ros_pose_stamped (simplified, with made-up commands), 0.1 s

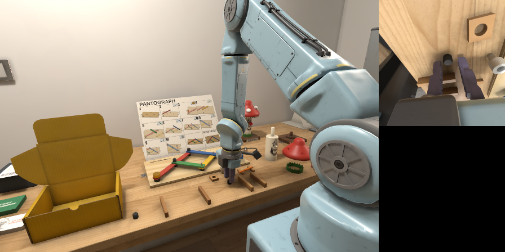R 62 -359 26, 0 0 -100, -1 -100 0, 25. Base. Camera 377 144 403, -30 -91 -29, -94 33 -5
pose: {position: {x: 0.0623, y: -0.3591, z: 0.0262}, orientation: {x: 1.000, y: -0.004, z: 0.000, w: 0.000}}
gripper: {position: 0.0250}
base: {forward: 0.0000, left: 0.0000, turn_left: 0.000}

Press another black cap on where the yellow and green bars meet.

pose: {position: {x: 0.0630, y: -0.3603, z: 0.0182}, orientation: {x: 1.000, y: -0.004, z: 0.000, w: 0.001}}
